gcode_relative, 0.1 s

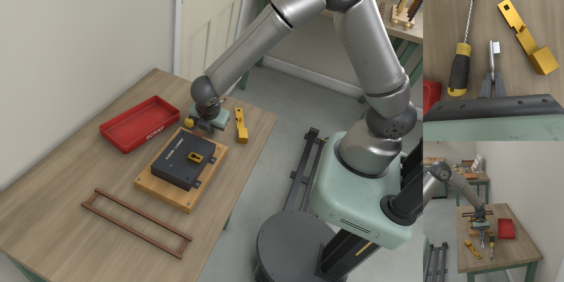R 490 106 17, 0 -40 -92, -100 1 0, 6. Camera 268 756 665, 22 -66 -72, -90 -43 12

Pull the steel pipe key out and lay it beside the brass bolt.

G91 G1 X0.0 Y0.0 Z0.0 A-0.1 B0.0 C0.2 S0.0
